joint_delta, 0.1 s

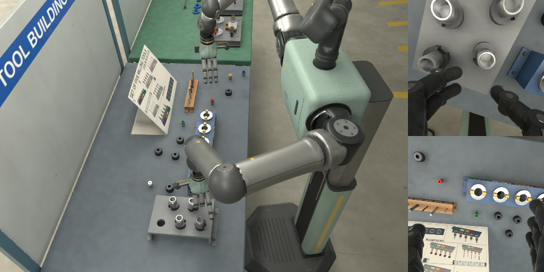R joints -5 118 2 128 -69 20 43, 372 -429 363, 0 0 -100, 0 100 0, 126, tips 0 -75 145, 23 74 147, 0 74 147, -23 74 147. L joints 97 24 -120 106 -61 -2 -93, 474 107 172, 2 0 -100, 10 -99 1, 36, tips 0 28 145, 23 -26 147, 0 -26 146, -23 -103 129. Torso joints 895. Base. Camera 475 819 1346, -3 -66 -75, -99 10 -5

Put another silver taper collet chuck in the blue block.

L511563481511505507520499t500500500i500500500m500500500r500500500 B500500500
